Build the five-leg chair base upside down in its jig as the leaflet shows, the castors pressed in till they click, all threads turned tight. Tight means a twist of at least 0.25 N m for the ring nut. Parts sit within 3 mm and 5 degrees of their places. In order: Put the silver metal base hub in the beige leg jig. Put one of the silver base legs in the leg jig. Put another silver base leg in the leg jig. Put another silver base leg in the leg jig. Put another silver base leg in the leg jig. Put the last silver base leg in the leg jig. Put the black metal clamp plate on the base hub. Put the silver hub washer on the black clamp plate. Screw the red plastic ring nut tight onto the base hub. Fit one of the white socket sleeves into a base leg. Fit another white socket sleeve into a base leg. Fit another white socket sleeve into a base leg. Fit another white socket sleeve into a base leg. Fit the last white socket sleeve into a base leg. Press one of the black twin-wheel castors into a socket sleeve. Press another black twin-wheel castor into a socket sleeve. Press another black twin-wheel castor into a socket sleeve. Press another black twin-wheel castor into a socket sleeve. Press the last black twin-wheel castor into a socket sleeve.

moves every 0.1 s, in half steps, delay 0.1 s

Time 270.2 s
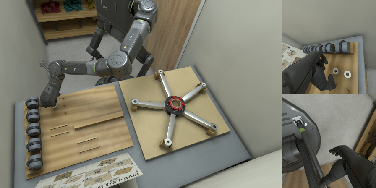C557 R454824541583554512447572544096t515488623i521606624m504606625r488607622l472604602e455713555 L406723369500600500551500586023t517480607i517426608m506457574r490460566l478461559e495654384

L499546497
L498548499
L500542500
L500530500
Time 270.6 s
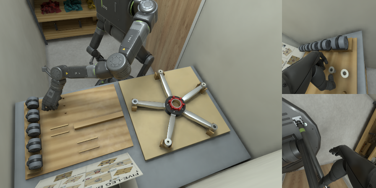C557 R453824541583554512447572544096t515488623i521606624m504606625r488607622l472604602e455713555 L405732368500600500551500586023t517480607i517426608m506457574r490460566l478461559e494659386

L500522500
L500510500
hold
hold
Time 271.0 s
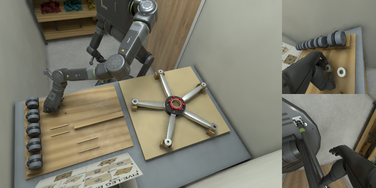C557 R453824541583554512447572544096t515488623i521606624m504606625r488607622l472604602e455713555 L405737369500600500551500586023t517480607i517426608m506457574r490460566l478461559e493662387

Lt500497500i500503500
Lt500495500i500505500
Li500505500
Li501505500
Lt501498500i501505500
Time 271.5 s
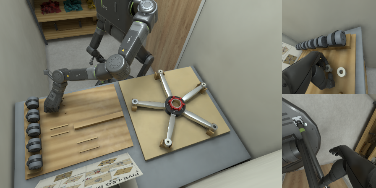C557 R454824541583554512447572544096t515488623i521606624m504606625r488607622l472604602e455713555 L405737369500600500551500586015t517475607i517432608m506457574r490460566l478461559e493662387

Li501505500
Lt500497500i500505500
Lt500497500i500505500
Lt500496500i500505500
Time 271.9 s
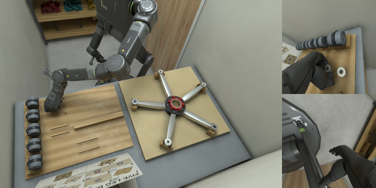C557 R454824541583554512447572544096t515488623i521606624m504606625r488607622l472604602e455713555 L405737369500600500551500586010t517472607i518438608m506457574r490460566l478461559e493662387

Lt500496500i500505500
Lt500496500i500503500
L500500500t500500499i500502499
Lt501498497i501504497m500500499r500499499l500500499
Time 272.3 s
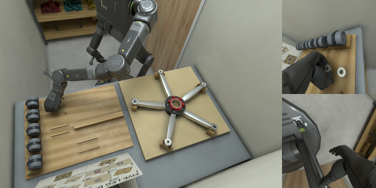C557 R453824541583554512447572544096t515488623i521606624m504606625r488607622l472604602e455713555 L405737368500600500551500586004t517468607i518441608m506457574r490460566l478461559e493662387

Lt501495497i501507496m500500497r500500497l501500497
Lt501494497m500500497
L499490502t500493498i501508497m500500497r500500497l501499497
L501480503m500500497r500500497e501482494
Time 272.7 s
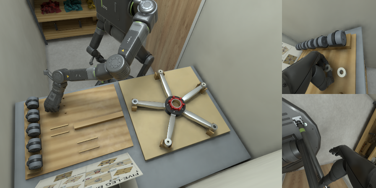C557 R453824540583554512447572544096t515488623i521606624m504606625r488607622l472604602e455713555 L405737368500600500551500586003t518467606i518442608m507457570r490460562l479461556e493662387

L502464501i502509496m500500497r500500497l500500498
L504452502501502498500m500500497r500500497l500500498
L522436499501510498500t501494497m500500497l500499498
L546428500503522499500m500500497r500499498l500499498
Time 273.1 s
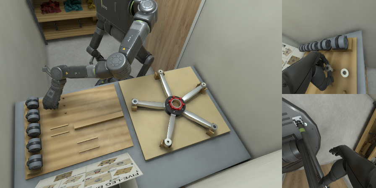C557 R454824541583554512447572544096t515488623i521606624m504606625r488607622l472604602e454712555 L406729369500600500552500585002t518467606i519442608m507457567r491460559l479460554e494658385

L580438498504536495500
L607456499505546493500m500499498r499499498l500499498e625456463
L622470501503550493500e636456474
L626474502503550493500e636458487
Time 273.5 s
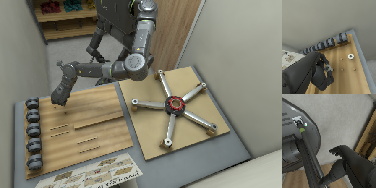C557 R454824540583554512447572544096t515488623i521606624m504606625r488607622l472604602e454713555 L424718369504600501573496568003t518467606i519442608m507456564r490459557l478459551e513649378

L623476503503548493500m500499499r500498499
L624478502503546493500
L622480501503540493500
L626482502501538492500
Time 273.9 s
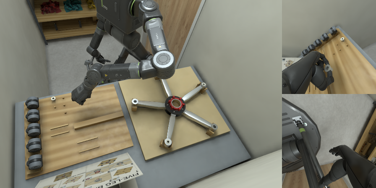C557 R454824541583554512447572544096t515488623i521606624m504606625r488607622l472604602e454713555 L455712369510600500593491537003t518467606i519442608m507455563r490457556l478458551e548640379

L623484503501536494500
L623488503501534494500
L624488502501530494500
L624490500502526494500
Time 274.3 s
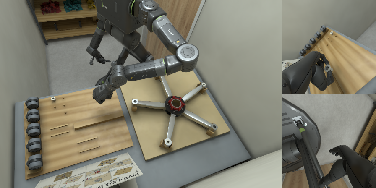C557 R454824541583554512447572544096t515488623i521606624m504606625r488607622l472604602e454713555 L478709370513599497598488516003t518467606i519442608m507455563r490457556l478458551e566637387

L624492502502524496500
L624496502500522496500
L611500500500516496500
L596506500501512498500e553498563
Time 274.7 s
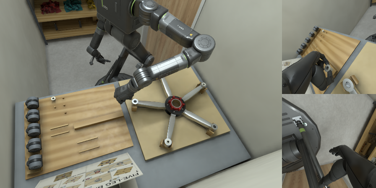C557 R454824541583554512447572544096t515488623i521606624m504606625r488607622l472604602e454713555 L508708371515599495599485498003t518467606i519442608m507455563r490457556l478458551e589635406

L567514501501508498500e535502544
L543518501499506497500e519502526
L518512499e509500510
Le503502503
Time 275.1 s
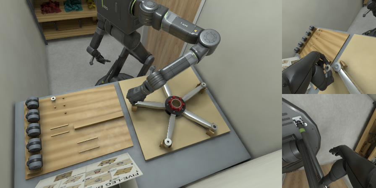C557 R454824541583554512447572544096t515488623i521606624m504606625r488607622l472604602e454713555 L519711371515599493599485494003t518467606i519442608m507455563r490457556l478458551e593635413

hold
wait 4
L496498500
hold
hold
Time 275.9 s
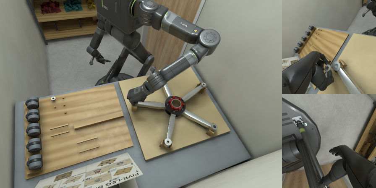C557 R454824541583554512447572544096t515488623i521606624m504606625r488607622l472604602e455713555 L518711371515599493599484494003t518467606i519442608m507455563r490457556l478458551e593636412

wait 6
L493506512504500500500
L489514521507500499500
L489524519
L493528510502500501500
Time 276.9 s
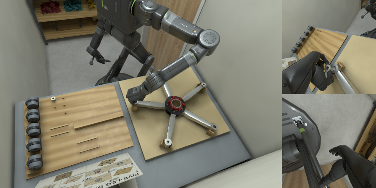C557 R454824541583554512447572544096t515488623i521606624m504606625r488607622l472604602e455713555 L517714375516599497599484493003t518467606i519442608m507455563r490457556l478458551e593636411

L497524503502500501500
L497516501
L494506499
L491500500
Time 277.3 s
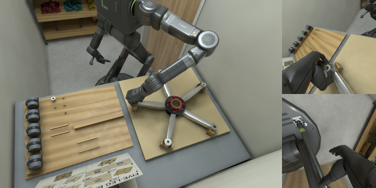C557 R454824540583554512447572544096t515488623i521606624m504606625r488607622l472604602e455713555 L517718375515599498599485493003t518467606i519442608m507455563r490457556l478458551e591636410

L491498500
L491500500499500502500
L494500499502500512500
L497500501501500522500
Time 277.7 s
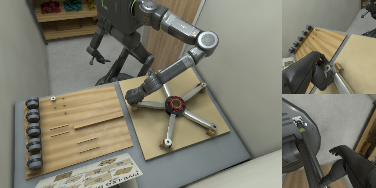C557 R454824541583554512447572544096t515488623i521606624m504606625r488607622l472604602e455713555 L516719375514599497599486493003t518467607i519443608m507455563r490457556l478458551e591636409

L500502500501500527500
L502502501501500527500
L500502500501500518500
L500502500
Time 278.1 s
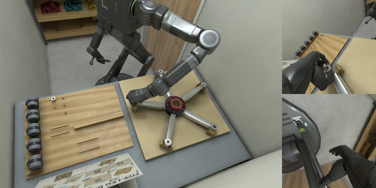C557 R454824541583554512447572544096t515488623i521606624m504606625r488607622l472604602e455713555 L516719375495600499600504493003t518467607i519443608m507455563r490457556l478458551e594636413

hold
hold
L498498499
hold
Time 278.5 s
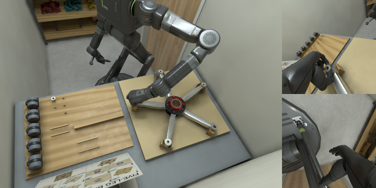C557 R454824541583554512447572544096t515488623i521606624m504606625r488607622l472604602e455713555 L516720375494600499600506493003t518467607i519443608m507455563r490457556l478458551e594636414

hold
hold
Lt501497498i500504498
Lt500500499i500501500
Lt500501500i500499500
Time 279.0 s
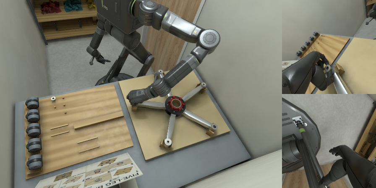C557 R454824541583554512447572544096t515488623i521606624m504606625r488607622l472604602e455713555 L516719375494600499600506493003t518467607i519443608m507455563r490457556l478458551e594636414

Lt499502500i500499499
Lt500503500i500498499
Lt500503501i500497500
Lt499508500i499490500m500501504r500500503l500501503
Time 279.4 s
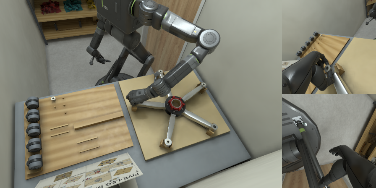C557 R454824541583554512447572544096t515488623i521606624m504606625r488607622l472604602e455713555 L516719375494600499600506493008t518470607i519440608m507455563r490457556l478458551e594636414

Lt499509500i499489500m500502507r500501504
Lt499505499i498492499m500502508r500502507l501502506
Lm500500506l500501504
Li499499500m500500504r500499503l500500502
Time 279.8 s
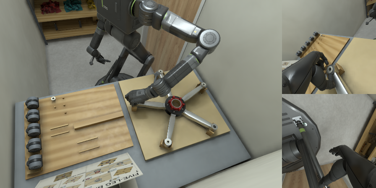C557 R454824541583554512447572544096t515488623i521606624m504606625r488607622l472604602e455713555 L516719375494600499600506493020t517478607i518429608m507457570r490459561l478460555e594636414

Lr500500502l500500502
Lr500500502
Lm500500501
Lr500501501l501500501
Lr500501501
Ll500500501
L498488499t500502500i500498500
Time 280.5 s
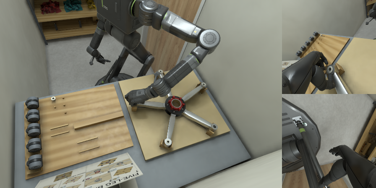C557 R454824541583554512447572544096t515488623i521606624m504606625r488607622l472604602e455713555 L516719375494600499600506493020t517478606i517428608m507457574r490460566l479461559e594636414

L496470498
L480450500
L455438504501500498500
L424446504501498498500
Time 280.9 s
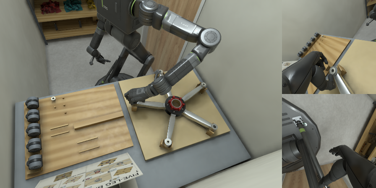C557 R454824541583554512447572544096t515488623i521606624m504606625r488607622l472604602e455713555 L514712375494600498600506493023t517480606i517427608m507457574r490460566l478461559e595635415

L394468504501498498500
L376488505501498498500
L370496507501498498500
L370498507501498498500
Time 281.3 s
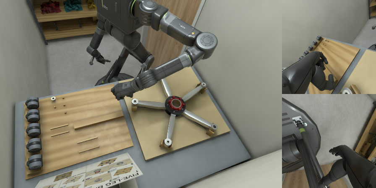C557 R454824541583554512447572544096t515488623i521606624m504606625r488607622l472604602e455713555 L492706376496600499600504494023t517480606i517426608m507457574r490460566l478461559e582636399

L372502508501498498500e405502422
L372504508e391500429
L373504506498496499500e389496439
L372508508501496498500
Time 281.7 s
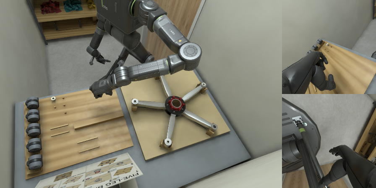C557 R454824541583554512447572544096t515488623i521606624m504606625r488607622l472604602e455713555 L465707377497600500600503495023t517480606i517426608m507457574r490460566l478461559e560637383

L370508507
L373512506501498498500
L373514506
L373516506498498499500
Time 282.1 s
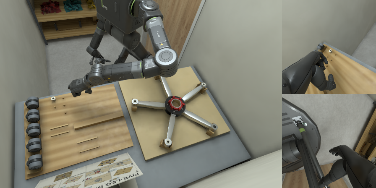C557 R454824540583554512447572544096t515488623i521606624m504606625r488607622l472604602e455713555 L441709378499600501600501497023t517480606i517426608m507457574r490460566l478461559e540638377

L373516506498496499500e375514502
L379520506e377516512
L389524504500498500500e386520520
L411532503500498500500
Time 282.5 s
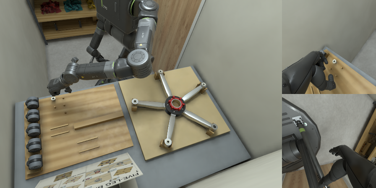C557 R454824541583554512447572544096t515488623i521606624m504606625r488607622l472604602e454712555 L411713380500600500600500498023t517480606i517426608m507457574r490460566l478461559e507643378

L443538501500498500500
L475536498
L493526497
L501514498
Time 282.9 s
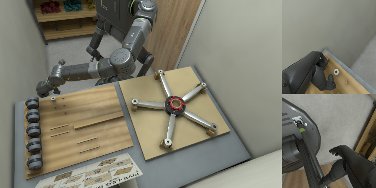C557 R453824541583554512447572544096t515488623i521606624m504606625r488607622l472604602e455713555 L400720380501600501600499499023t517480606i517426608m507457574r490460566l478461559e498647381

L503508499
L501506498
hold
hold
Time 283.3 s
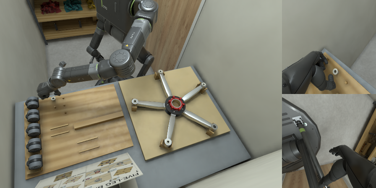C557 R454824541583554512447572544096t515488623i521606624m504606625r488607622l472604602e455713555 L401723380500600501600500499023t517480606i517426608m507457574r490460566l478461559e498649381

L500498500
hold
hold
hold
L503498499
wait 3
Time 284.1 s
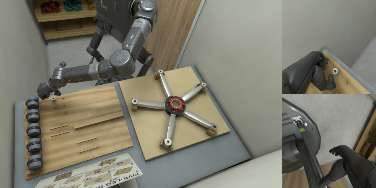C557 R454824541583554512447572544096t515488623i521606624m504606625r488607622l472604602e454713555 L401722380500600501600500499023t517480606i517426608m507457574r490460566l478461559e498649381

L500512500
L500524500
L500538500
L498544499
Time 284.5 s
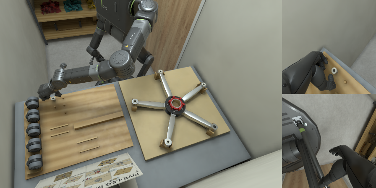C557 R454824541583554512447572544096t515488623i521606624m504606625r488607622l472604602e454713555 L401726380500600501600500499023t517480606i517426608m507457574r490460566l478461559e498650382

L498544499
L500540500e490518509
L500530500
L500520500
